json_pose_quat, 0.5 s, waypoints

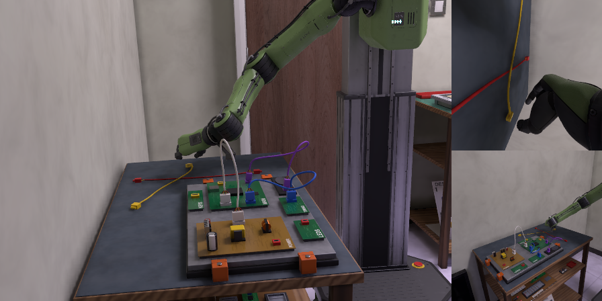R 144 -693 831, -82 -15 -55, 18 -98 0, 23, tips 15 21 124, 15 74 125, 7 43 74, -10 40 66. Base. Camera 1671 -613 1271, -96 3 -27, 4 100 -5
{"arm": {"position": [0.144, -0.693, 0.831], "rotation": [0.042, 0.877, 0.078, -0.472], "gripper": 0.023, "thumb": [0.015, 0.021, 0.124], "index": [0.015, 0.074, 0.125], "middle": [0.007, 0.043, 0.074], "ring": [-0.010, 0.040, 0.066]}, "base": [0.000, 0.000, 0.000]}

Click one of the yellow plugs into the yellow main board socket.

{"arm": {"position": [0.128, -0.691, 0.809], "rotation": [0.081, 0.876, 0.151, -0.451], "gripper": 0.022, "middle": [0.007, 0.043, 0.075]}}
